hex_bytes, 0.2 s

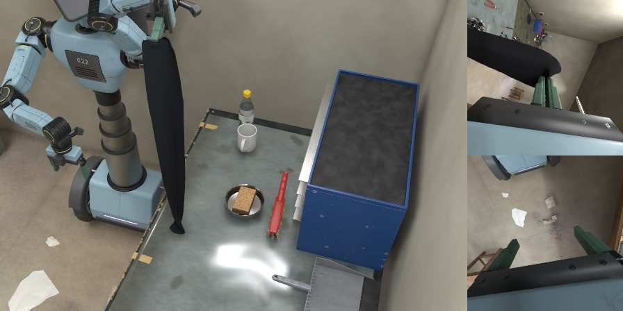R -583 1401 1219, 0 100 0, 96 0 -30, 110. L -203 779 1135, -15 23 -96, -4 -97 -23, 4. Camera 1569, 0 73 68, 100 0 0

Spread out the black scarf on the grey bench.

8008008008008008000007EE9537D67507FE7FEF75
